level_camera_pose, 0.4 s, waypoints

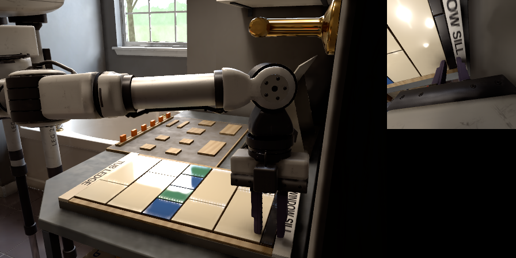R 122 295 415, 5 100 -8, 92 -8 -38, 24. Base. Camera 339, 0 30 95, 100 0 0
R530574354505600492592492462024 B500500500

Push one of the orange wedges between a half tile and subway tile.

R526569360505600492592492462024
